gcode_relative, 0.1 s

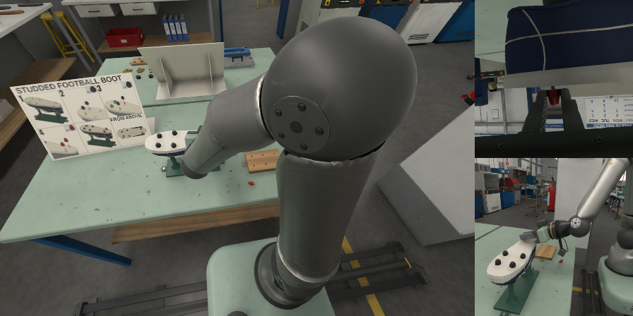R 490 160 185, 92 -17 -35, 18 98 0, 17. Camera 7 138 632, 60 -10 -79, -16 -99 0

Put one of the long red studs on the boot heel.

G91 G1 X0.2 Y0.0 Z-1.7 A0.0 B0.0 C0.0 S0.0
